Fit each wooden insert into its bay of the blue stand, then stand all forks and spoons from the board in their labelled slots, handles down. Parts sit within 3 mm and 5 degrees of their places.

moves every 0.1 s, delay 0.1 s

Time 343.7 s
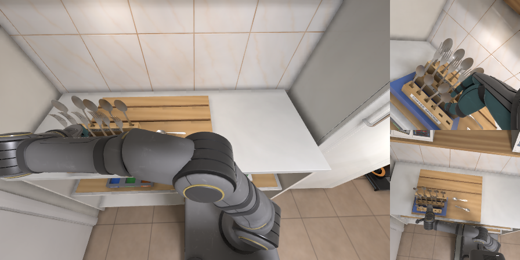C553 R417598311488599510493489599008t513525604i513554606m506537562e506553275 E498553

hold
hold
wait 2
Rt500496501i500505501
Rt500486502i500517502
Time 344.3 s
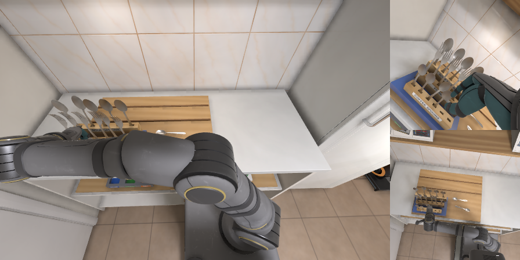C553 R418598309489599510493489599008t513525604i513554606m506537562e506553274 E498553

Rt500474501i499528500
Rt500470498i500529497
Rt501477497
Rt500487497
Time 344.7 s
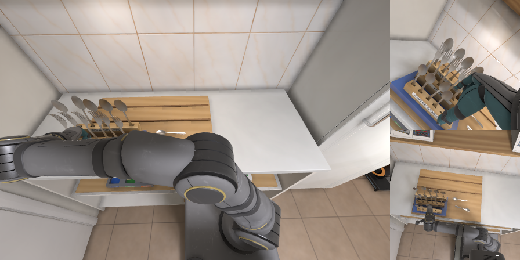C553 R418598309489599510493489599049t512498605i512583606m506537562e506553274 E498553

hold
hold
R504501503500496499500t500506501i500497501
R508502506500492498500t500510498i500492500
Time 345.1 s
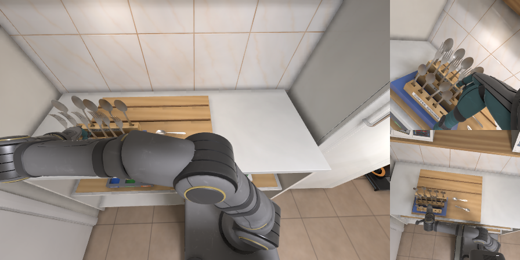C553 R418598309489599510493489599060t513490603i512588604m506537562e506553274 E498553

R512502508499486497500t500513494i500488495
R514502509499482496500t500512488i500488490
R514501509499478494500t500510488i500489487
R513500508499476493500t501511492i501490491
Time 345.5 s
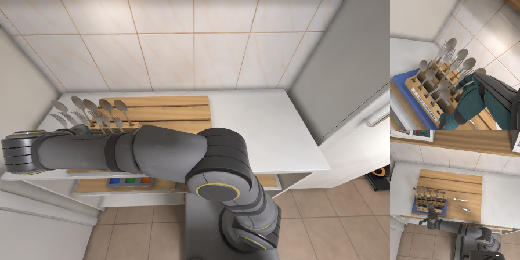C553 R421599311491599508479490597037t513506596i513573598m506537562e511550274 E498553

R512499507499475493500t501511496i501490496
R511498505499475493500t501510499i501491499
R511498505499475493500t501511499i502488500
R511498504499475493500i501495500
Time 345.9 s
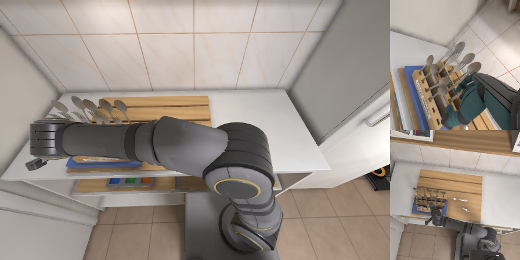C553 R424599313497600505453494588019t514518591i514561592m506537562e517547274 E498553

R511499504499474493500i500495500
R510499503499474493500t500502500i500499500
R511500503499474493500t499493500i500496499m500500499
R510500503499475493500t499496500i500498500m500500501
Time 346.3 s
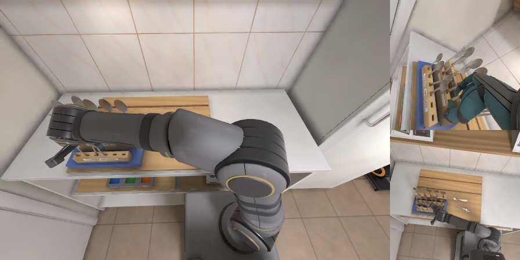C553 R427599314503600504431499573009t515524590i514555592m506537562e521546275 E498553

R511501503500475493500t500501500i500499500
R511502502500474494500t500502500m499500500
R511503503500474494500m499500500
R512504503500474494500i500499500
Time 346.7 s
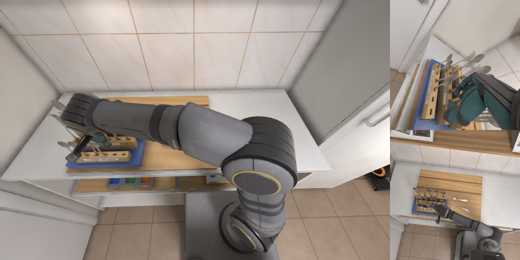C553 R431599315509599506414505552010t514523591i515554592m505537562e524545275 E498553

R512504504500474495500t500501499i500498499m500500499
R512506504500474495500t501502500i500499500m501500500
R513507504500474495500i500499500
R514509505500474496500i500499500m500500499
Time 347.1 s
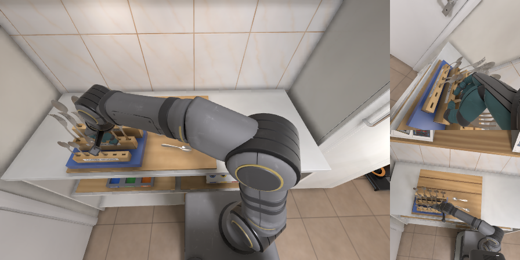C553 R434601316513599509404510527008t514524590i515553591m505537562e526545276 E498553

R515510506500474496500i500500499m500500501
R516511508500474497500t500501500i500501500
R517512509500473497500m500500501
R518513511500473498500
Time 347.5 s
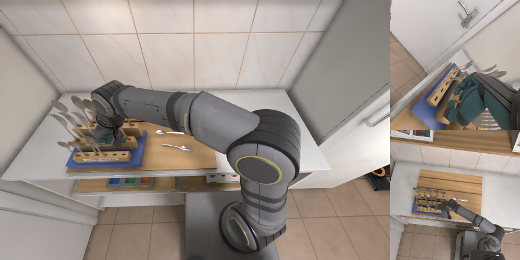C553 R438604317514598513401514500007t515525591i515553591m506537562e527545279 E498553

R518514513500473498500
R519515515500474499500
R520517517499474499500
R521517518499474499500
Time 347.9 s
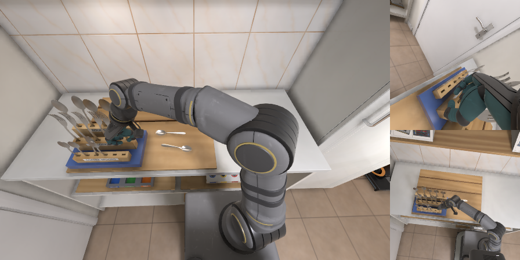C553 R443609321512598517405516472007t515525591i515553592m505537562e528546283 E498553

R523518520499473499500
R523518522499473500500
R524519524498474500500
R524519526498474500500
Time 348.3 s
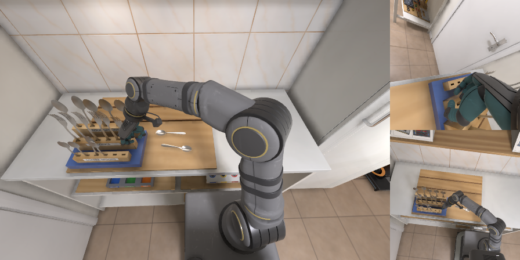C553 R450614327508598519417517447007t515525591i515553592m505537562e529549289 E498553

R524519527498474500500
R524519528498474500500
R524519528498474499500
R524519529498474499500
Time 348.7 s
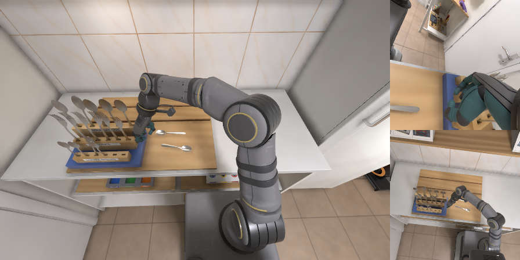C553 R457620335503598518435515426007t515525591i515553592m505537562e529553299 E498553

R523518529498474499500
R523519529498474499500
R522519528498474498500
R521520527499474498500
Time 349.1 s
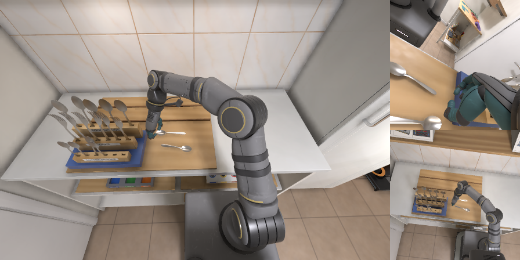C553 R463626344499599516458514410007t515525591i515553592m505537562e528561308 E498553

R519520525499473497500
R517521522499474497500
R513523518500476497500
R509524513500480498500
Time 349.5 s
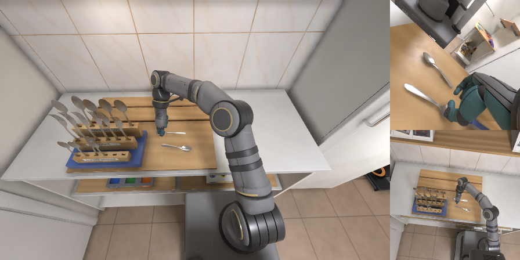C553 R469632352497599514485513402007t515525591i515553592m505537562e525570315 E498553

R506524507501486498500
R503523503
R502516501
R501509500500499500500
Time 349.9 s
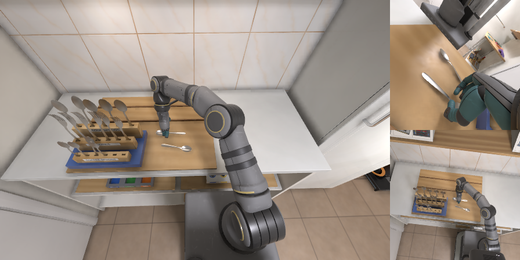C553 R471640354497599514500514401007t515525591i515553592m505537562e522576317 E498553

hold
hold
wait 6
R501503499500499500500t500505500i501495500
R502506498500498500500
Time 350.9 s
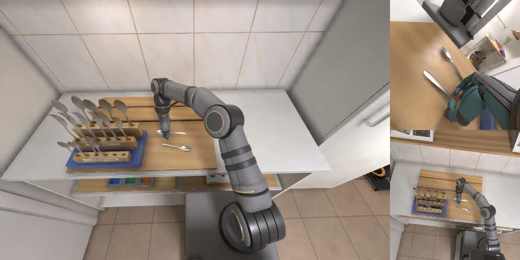C553 R471641354497599514501514401007t515525591i515553592m505537562e522577318 E498553

R502507497
R502504498i500495500
Rt500497500i500495500
Ri500495500
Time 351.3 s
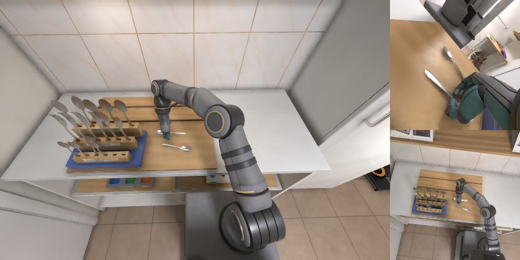C553 R471643354497599514502514401001t515529590i516548592m505537562e522577318 E498553

Rt500499500i500500499
Rt500503499i500499499m500500498
Rt500504499i500499499m500500497
Rt500504499i500498499
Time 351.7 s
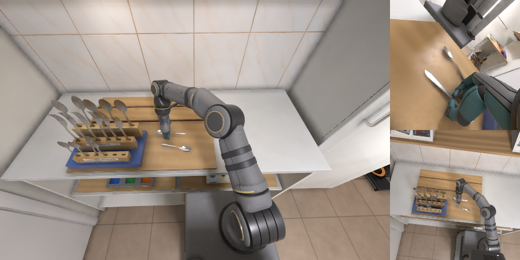C553 R471643353497599514502514401001t514527590i516545591m505537562e522577318 E498553

Rt501504499m500500497
Rm500500497
hold
R501500500i500498499m500500497
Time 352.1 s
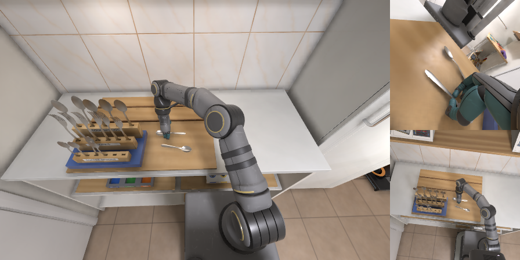C553 R471643353497599514502514401000t514529590i516544591m506537558e522577318 E498553

R501499500
R501498500
R501497500
R501495500i500497499
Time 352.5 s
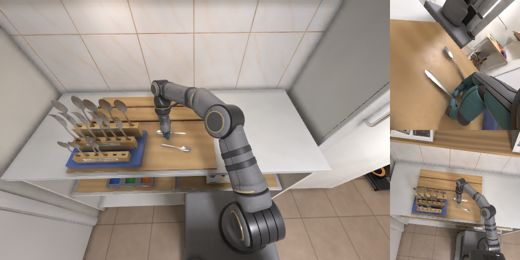C553 R471643353497599514502514401000t515529590i516544591m506537556e522577318 E498553

R501491500
R501482498501500501500
R500472495503501501500
R498466485508503503500
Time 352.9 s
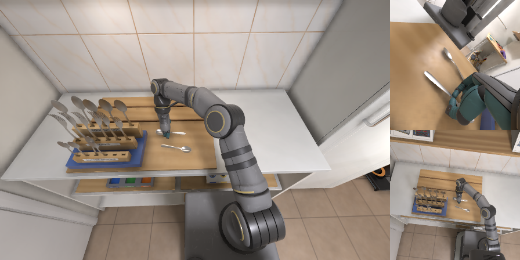C553 R471641353497599514502514401000t515530590i516544591m506537555e522576317 E498553

R496465474514506504500
R494472464519508506500
R492480459522510507500
R491489458522510508500
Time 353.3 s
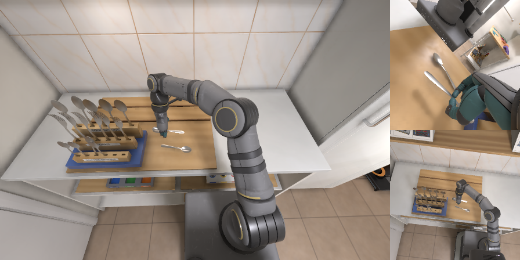C553 R469631348494596526497526403000t515530590i516544591m506537555e527564310 E498553

R488494458522510509500
R486498459522509510500
R483500461522509511500
R480500462522509512500
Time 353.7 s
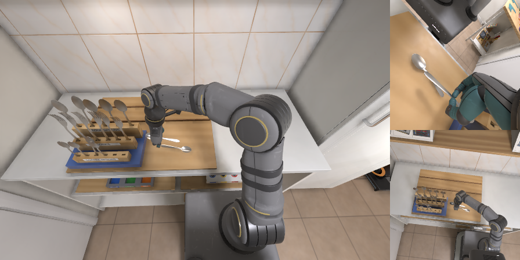C553 R466628336490587549484547413000t515530590i516544591m506537555e532550293 E498553

R477500464521508513500t500503500i501496498
R473498465520507515500
R471496467519506517500
R468492470518505519500
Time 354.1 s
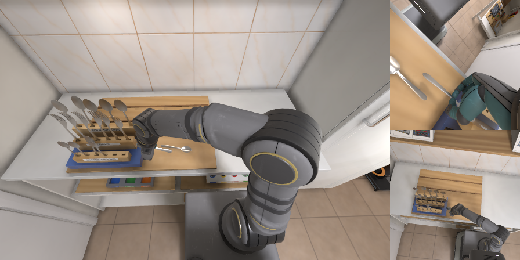C553 R458627325485571569470563428000t515530590i516544592m506537555e532544276 E498553

R466489473516504521500
R464484477513501523500
R464481480510499524500
R466477485508497526500
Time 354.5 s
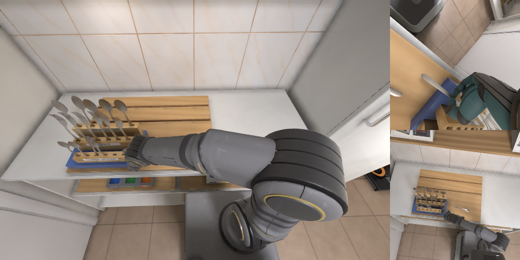C553 R448624317476553581453567442000t515530591i516544592m506537555e532542267 E498553

R468475488506496526500
R472473492503494526500
R475472495501493526500
R479472498500492526500
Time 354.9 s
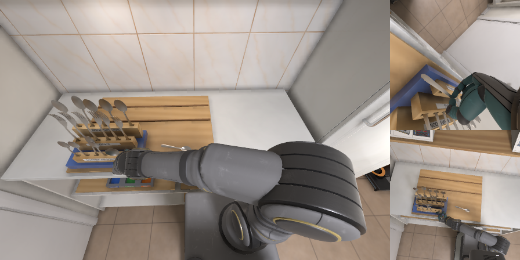C553 R437616313461538584438556445000t515530591i516544592m506537555e533542263 E498553

R482472501500492526500
R485473503500491526500
R488474504499491526500
R491476505499491525500
